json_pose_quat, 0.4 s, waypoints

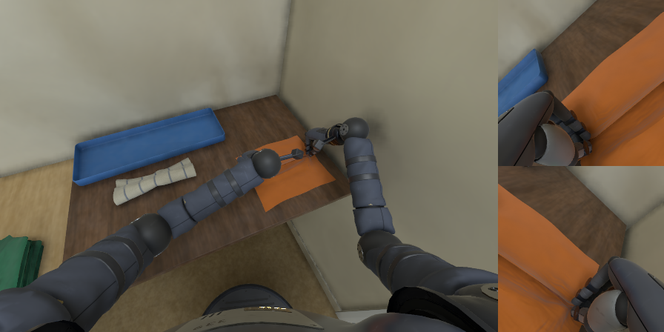R 605 -274 17, 1 1 -100, 92 39 1, 0, tips 13 39 124, 18 52 126, 4 50 125, -13 47 122, -28 49 109. L 526 -60 16, 1 0 -100, -97 -26 -1, 0, tips 13 -37 125, 19 -51 126, 5 -50 125, -13 -47 121, -27 -49 109. Base. Head -5 53. Camera 122 -5 605, 60 -5 -80, -8 -100 0
{"right": {"position": [0.605, -0.274, 0.017], "rotation": [0.001, 0.552, 0.834, 0.004], "gripper": 0.000, "thumb": [0.013, 0.039, 0.124], "index": [0.018, 0.052, 0.126], "middle": [0.004, 0.050, 0.125], "ring": [-0.013, 0.047, 0.122], "little": [-0.028, 0.049, 0.109]}, "left": {"position": [0.526, -0.060, 0.016], "rotation": [0.001, -0.793, 0.609, -0.004], "gripper": 0.000, "thumb": [0.013, -0.037, 0.125], "index": [0.019, -0.051, 0.126], "middle": [0.005, -0.050, 0.125], "ring": [-0.013, -0.047, 0.121], "little": [-0.027, -0.049, 0.109]}, "base": [0.000, 0.000, 0.000], "head": [-0.081, 0.931]}

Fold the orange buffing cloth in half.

{"right": {"position": [0.605, -0.275, 0.018], "rotation": [0.000, 0.552, 0.834, 0.003], "thumb": [0.019, 0.064, 0.113], "index": [0.020, 0.035, 0.119], "middle": [0.005, 0.043, 0.122], "little": [-0.027, 0.049, 0.109]}, "left": {"position": [0.525, -0.059, 0.018], "rotation": [-0.001, -0.793, 0.609, 0.002], "thumb": [0.018, -0.066, 0.112], "index": [0.020, -0.035, 0.119], "middle": [0.005, -0.044, 0.122], "ring": [-0.012, -0.047, 0.122], "little": [-0.027, -0.050, 0.109]}}
